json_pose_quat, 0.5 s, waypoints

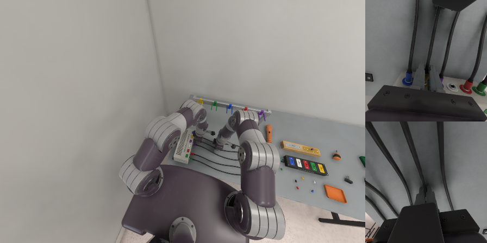R 447 -119 795, 0 0 -100, 100 -3 0, 7. L 447 32 833, 0 0 -100, -100 -2 0, 13. Base. Camera 14 24 1688, 55 17 -82, 30 -96 0
{"right": {"position": [0.447, -0.119, 0.795], "rotation": [0.001, 0.717, 0.697, 0.001], "gripper": 0.007}, "left": {"position": [0.447, 0.032, 0.833], "rotation": [0.001, -0.716, 0.698, 0.000], "gripper": 0.013}, "base": [0.000, 0.000, 0.000]}

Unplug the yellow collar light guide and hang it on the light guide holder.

{"right": {"position": [0.446, -0.159, 0.799], "rotation": [0.000, 0.717, 0.697, 0.001], "gripper": 0.000}, "left": {"position": [0.446, -0.005, 0.810], "rotation": [0.000, -0.716, 0.698, -0.001], "gripper": 0.000}}
